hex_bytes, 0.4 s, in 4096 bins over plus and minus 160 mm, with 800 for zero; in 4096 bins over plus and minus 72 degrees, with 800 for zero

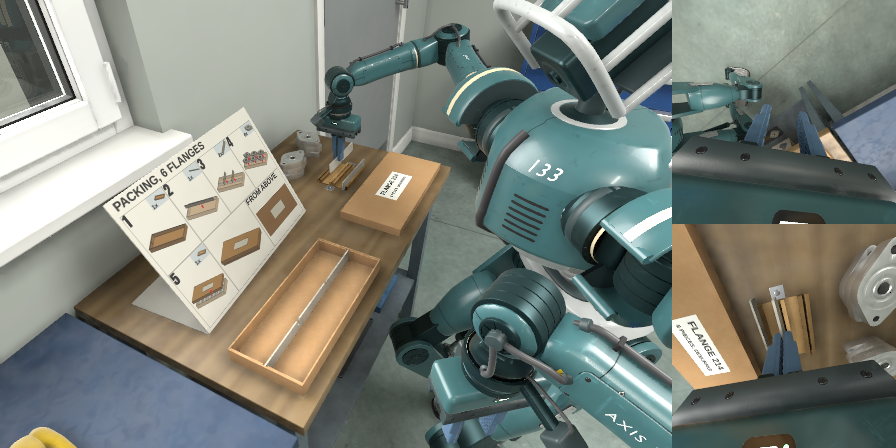R 9 599 1040, 0 100 -1, -89 0 45, 2. L 159 499 236, 0 100 0, -98 0 -21, 36. Base. Camera 679, 0 63 78, 100 0 0

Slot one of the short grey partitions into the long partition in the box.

9D77637DE8008028BDFFF800800800800800800AB7800800800
